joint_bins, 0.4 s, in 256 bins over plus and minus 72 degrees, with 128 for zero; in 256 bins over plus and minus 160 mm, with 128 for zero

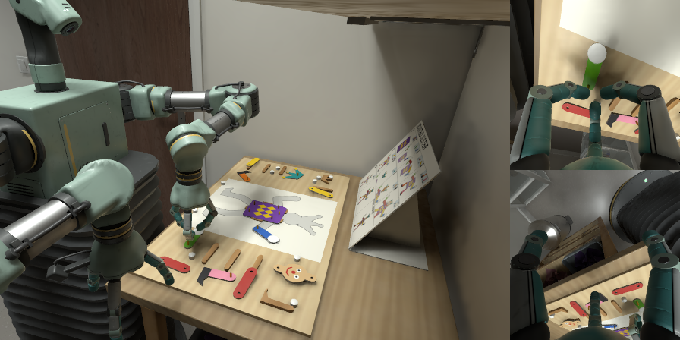R joints 85 60 -82 140 -127 115 111, 331 -249 70, 0 1 -100, -37 93 0, 142, tips 0 -82 147, 71 41 147, -71 41 147. L joints 95 13 -98 120 120 -98 0, 355 -6 50, 1 0 -100, 73 68 0, 18, tips 0 17 132, 15 -9 132, -15 -8 132. Torso joints 325. Base. Camera 639 -608 547, -19 88 -44, 97 23 4

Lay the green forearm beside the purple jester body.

128 128 128 128 128 128 128 255 128 128 128 128 128 128 128 128 128 127 126 127 129 126 129 130 32 128 128 128 128 128 128 128 128 128 128 128 128 128
